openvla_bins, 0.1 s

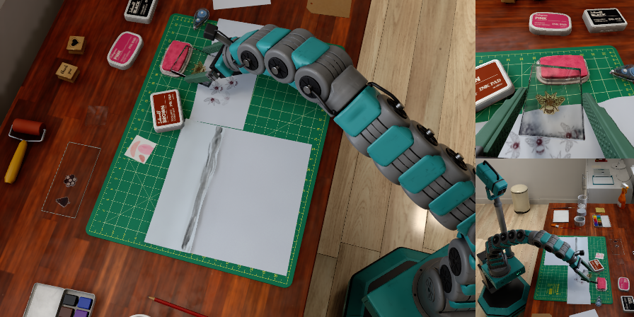R -90 -219 1180, -60 -2 80, 46 -83 32, 77. Camera 1794, -4 -39 -92

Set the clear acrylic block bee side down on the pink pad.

123 124 129 128 130 134 213
